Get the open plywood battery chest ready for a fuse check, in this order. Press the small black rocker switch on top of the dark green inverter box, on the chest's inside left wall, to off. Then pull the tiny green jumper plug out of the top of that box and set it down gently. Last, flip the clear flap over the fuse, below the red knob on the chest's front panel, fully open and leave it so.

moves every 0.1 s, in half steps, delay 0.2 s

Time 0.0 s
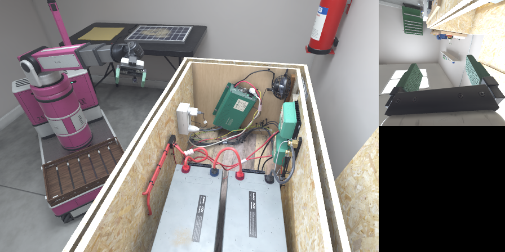C540 R431623470503529404595528511094e407613525

R498498499
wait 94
R519500512506498496460
R540504527514496494460
R568510548526490488460
R587512559536486482460
R598514567546482476460
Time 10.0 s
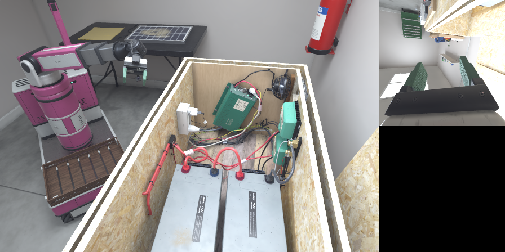C540 R436624474505535406596525515056e409611527

R602516569551482474460
R602516569555480472479
R603514567556478470500
R602512565556478468500
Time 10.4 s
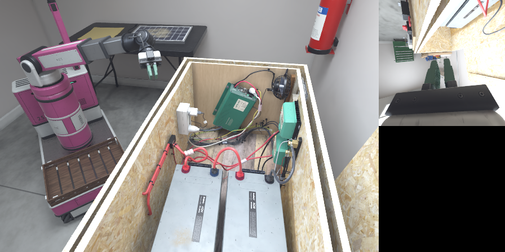C540 R456627488523560423595502530000e420604532

R604514564556478470500
R607512563555478472500
R607512563550478472500
R605512558541482476500
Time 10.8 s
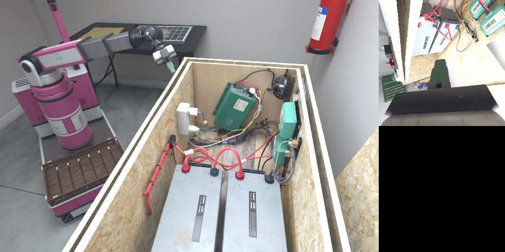C540 R477630501546576455587470539000e430599531

R605514553533488483500
R605514549523494494500
R604516546514496503500
R604518543510498512500
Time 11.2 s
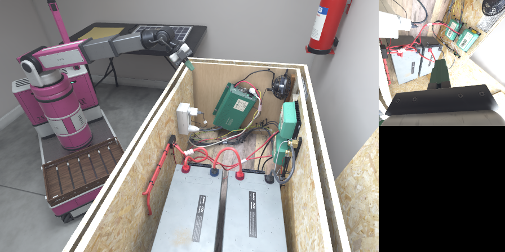C540 R498633513560577481578448536000e443600529

R604520539512498517500
R605520537512498520500
R604522534512498520500
R603526532511498523500
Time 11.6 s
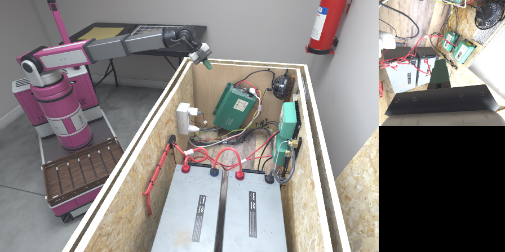C540 R520638522554584488581452533000e466601533

R603532527512500526500
R604534521510500525500
R600538519511500523500
R599544516508500524500
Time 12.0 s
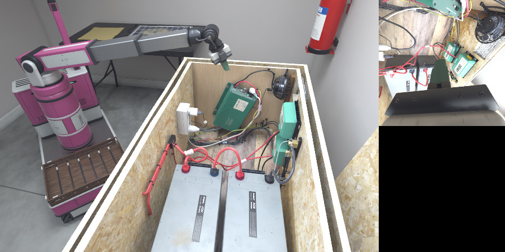C540 R541644529539592495588464530000e494602535

R597552513508500524500
R592558508507500521500
R583568504508500520500
R573580501505500516500
